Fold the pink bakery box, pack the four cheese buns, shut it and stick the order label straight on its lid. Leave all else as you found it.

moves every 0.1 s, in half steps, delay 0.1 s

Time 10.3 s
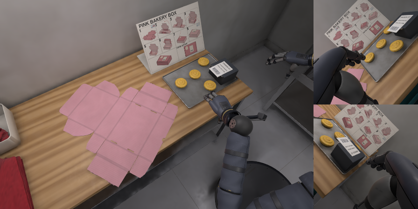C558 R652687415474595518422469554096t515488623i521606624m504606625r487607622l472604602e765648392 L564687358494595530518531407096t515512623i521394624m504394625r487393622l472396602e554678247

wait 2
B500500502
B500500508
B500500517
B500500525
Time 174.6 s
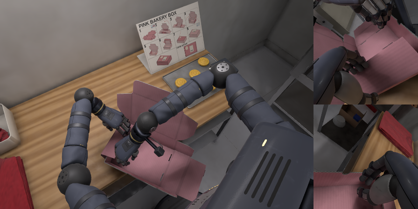C558 R470698305500600500416500445007t515534625i521556626m504556625r487554622l472560610e556633360 L454704339508600496410509542056t515488625i521417625m504418625r487417621l473415609e435656278

Rt500505500i500494500m500495500r500497500l500494500
Rt500505500m500496500l500495500 L500510500t500495500i500505500m500505500r500505500l500504500
Rt500505500 L498528502500502500500e506502504
Rt500503499 L498544504i500505500m500505500r500505500l500504500e512506508
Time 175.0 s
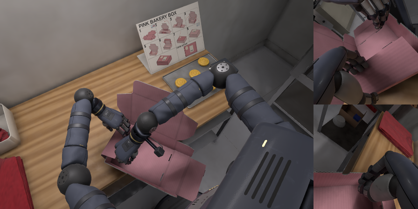C558 R470698305500600500416500445000t515539625i521551626m504551626r487551622l472553610e556633360 L454706339509600496410509542051t515485625i521418625m504422625r487421621l473419609e436656279

Rt501509497i500495498m500497499 L498550502t500496500m500505500r500505500l500504500
Rt502516494i499491496m500496498 L502558500t500496499i500506500r500505500l500504500
Rt503522490i499487494m500494497 L504556498t500496499i500505500r500505500l500504500
Rt501513495i499492496m500497498 L506552496500500502500t500496500i500505500m500502502r500505500l500504500
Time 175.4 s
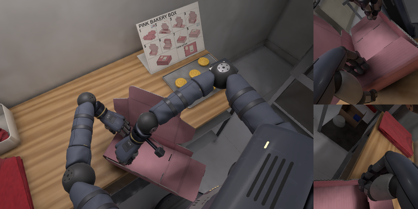C558 R471697305500600500416500445000t515543623i521551626m504549625r487551622l472553610e556633360 L455712339510599497410511543041t515481624i521422625m505426622r487427621l473423609e438658280

Rt501502499i500497499m500499500 L504560496r500505500l500504500
Rt501500500i500497499m500501500 L502566498498498502500t500497500r500505500l500504500
Ri500497499 L500572498t500501500i500503501m499499505r500505500l500504500
Rt500501499i500497499m501500500 L500538504498500500500t500493499i500503500m500499501r501500500l500501500
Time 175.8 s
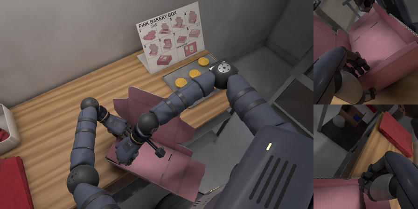C558 R471698305500600500416500445000t515542624i521552626m504550625r487551622l472553610e556633360 L456720338512599495410512542036t515478624i521426625m504427625r487431621l473427609e440661280

Rm500499500 L498514502t500492499i500503500m500500499r500499500l500501500
Rm500499500 L498508500500500498500t500490498i500503499m500501499r500499500
L498508502498500496500t501491498i500504499l500501500
L498508504498500496500t501491498i500504499m500502500
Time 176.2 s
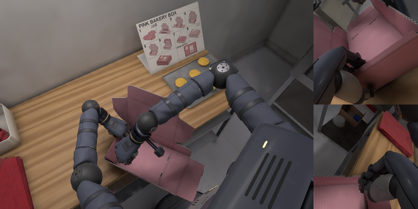C558 R470698305500600500416500445000t515541623i521551626m504549625r487551622l472553610e556633360 L456724339513599494411515542029t515472623i521429625m504428624r487431621l473429609e443663282

L496508504498500496500i500504500m500502500r500502500l500501500
L498506502498500496500t500493499i500505499l500501500
L500504500t500493499i500506499m500502500r500503499l500502500
Rt500503500 Lt500492499i499506499m500503500r500504499
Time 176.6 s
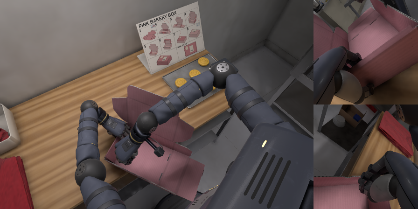C558 R470698305500600500416500445000t515541623i521551626m504549625r487551622l472553610e556633360 L455725339516599493411517542023t515468623i521431625m504430624r487432621l473430609e445662284

Ri500497499 L502504500t501491498i499507499l500502500
Lt501489497i499507498m500503499l500502500
Rt501503499 Lt501488496i500508498m500504499l500502500
Lt501487496i500508498r501503499l500502500
